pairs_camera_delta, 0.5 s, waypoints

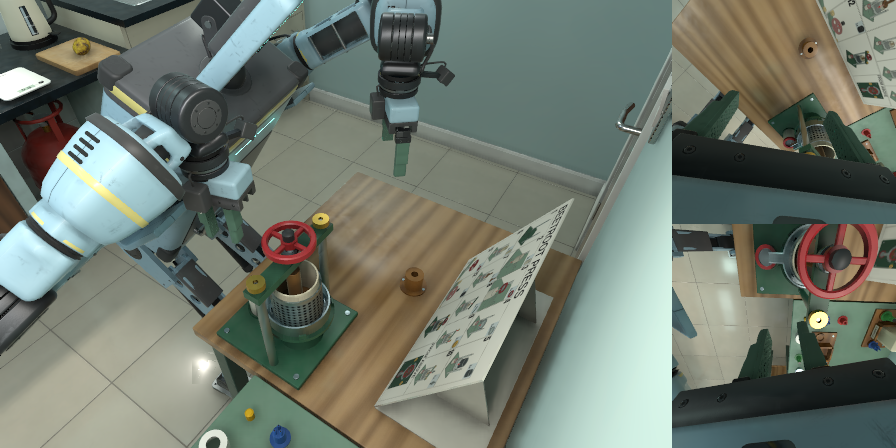R -169 10 701, 4 72 69, 94 21 -26, 32. L 105 -134 848, 2 72 69, 11 69 -72, 102. Base. Camera 1578, -3 -72 -69

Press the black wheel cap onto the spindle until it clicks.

R: position x=-3 y=+2 z=-1 rotation rx=+0.0 ry=-0.3 rz=+0.2 | L: position x=+1 y=+0 z=+0 rotation rx=+0.0 ry=+0.0 rz=+0.0 | base forward=+0 left=+0 turn_left=+0.0
